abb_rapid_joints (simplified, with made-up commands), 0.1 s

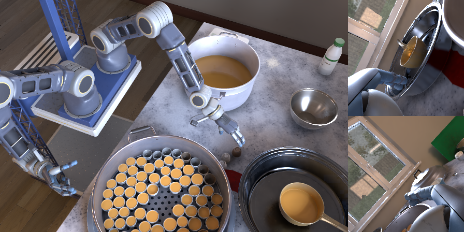R joints 99 46 7 133 96 91 -83, 397 -475 994, 88 45 15, 46 -89 -2, 81, tips 13 -11 103, 20 89 104, 5 90 105, -9 34 56. L joints -17 46 2 96 26 -17 -34, 835 -63 892, 31 8 -95, -90 36 -27, 81, tips 13 11 103, 20 -89 104, 5 -89 105, -9 -34 56. Torso joints 511. Camera 894 -790 1973, -23 55 -80, 93 38 -1
T_ROB_R: MoveAbsJ [99.0,46.4,6.9,132.6,95.6,91.3,-83.0], v10, fine, tool0;
T_ROB_R: g_MoveTo 80.6;
T_ROB_R: Set_thumb [12.6,-10.6,103.2];
T_ROB_R: Set_index [19.8,88.9,104.3];
T_ROB_R: Set_middle [5.2,89.6,105.3];
T_ROB_R: Set_ring [-8.6,33.6,55.6];
T_ROB_L: MoveAbsJ [-17.2,46.1,2.1,96.1,25.5,-17.2,-34.3], v10, fine, tool0;
T_ROB_L: g_MoveTo 80.6;
T_ROB_L: Set_thumb [12.6,10.6,103.2];
T_ROB_L: Set_index [19.8,-88.9,104.3];
T_ROB_L: Set_middle [5.3,-89.4,105.3];
T_ROB_L: Set_ring [-8.7,-34.0,56.0];
Set_torso [511.4];

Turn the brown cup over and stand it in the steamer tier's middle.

T_ROB_R: Set_thumb [12.5,-10.3,103.3];
T_ROB_R: Set_index [19.9,89.0,104.3];
T_ROB_R: Set_middle [4.8,89.6,105.3];
T_ROB_R: Set_ring [-8.7,33.6,55.5];
T_ROB_L: MoveAbsJ [-20.1,49.4,-2.4,92.0,25.1,-12.0,-38.3], v200, fine, tool0;
T_ROB_L: Set_thumb [12.6,10.3,103.3];
T_ROB_L: Set_index [19.9,-89.0,104.3];
T_ROB_L: Set_middle [5.4,-89.5,105.3];
T_ROB_L: Set_ring [-8.7,-34.0,55.9];
